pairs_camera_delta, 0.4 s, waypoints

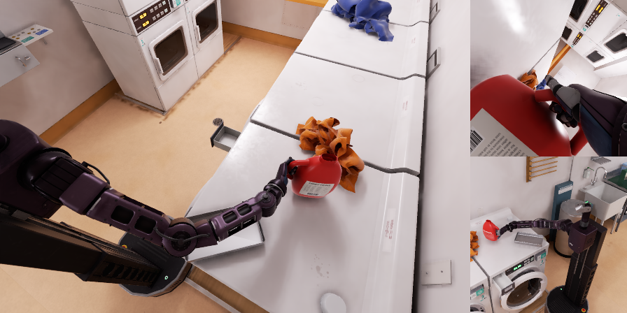R 236 52 753, 96 -17 22, -27 -76 59, 0, tips 55 82 64, 18 39 63, 4 34 54, -9 35 58, -24 46 68. Camera 805, -2 -55 -84

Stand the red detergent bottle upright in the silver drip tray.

position x=-1 y=-2 z=-3 rotation rx=-0.2 ry=+1.2 rz=-0.8 grip=+1 thumb thumb_x=-2 thumb_y=-1 thumb_z=+3 index index_x=+0 index_y=-1 index_z=-3 middle middle_x=+0 middle_y=+0 middle_z=-3 ring ring_x=-1 ring_y=+1 ring_z=-4 little little_x=-1 little_y=-1 little_z=-3
